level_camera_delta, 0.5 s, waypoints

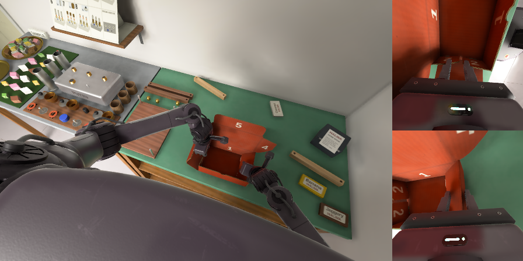R 237 776 267, 5 85 53, 93 16 -34, 34. L 44 762 344, 13 99 4, -33 8 -94, 30. Base. Camera 840, 0 86 51, 100 0 0

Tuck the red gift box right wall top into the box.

R504531499493498483485 L496512496497500501499 B500500500
